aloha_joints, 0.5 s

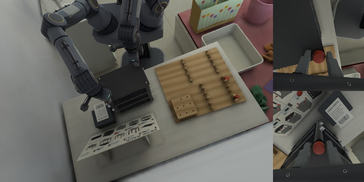R joints -7 59 32 52 -45 86 -127, 605 -49 299, 0 0 -100, -31 -95 0, 34. L joints -62 30 -48 109 4 56 107, 396 97 299, 0 0 -100, -100 -6 0, 33. Torso joints 580. Base. Camera 853 252 1092, -34 -17 -93, -5 98 -17
[-1.075, 0.530, -0.845, 1.897, 0.062, 0.973, 1.872, 0.30, -0.119, 1.033, 0.552, 0.910, -0.782, 1.500, -2.218, 0.30, 0.580, 0.000, 0.000, 0.000]

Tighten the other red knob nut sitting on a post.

[-1.171, 0.594, -0.989, 1.896, 0.169, 0.985, 2.328, 0.16, -0.092, 1.044, 0.621, 0.918, -0.838, 1.513, -2.760, 0.16, 0.580, 0.000, 0.000, 0.000]
